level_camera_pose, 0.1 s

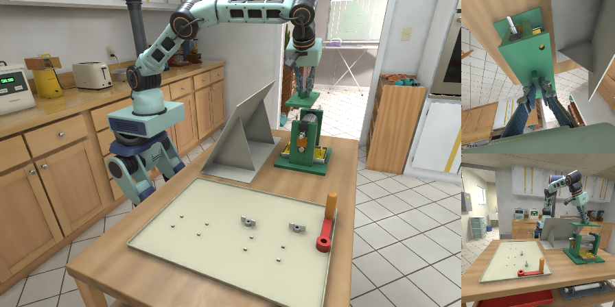R 251 219 924, 20 87 44, -90 -1 43, 13. Base. Camera 487, -1 44 90, 100 3 0
R563555481520587544410499543013 B500500500

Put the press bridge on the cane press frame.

R563554481520587545410499543007
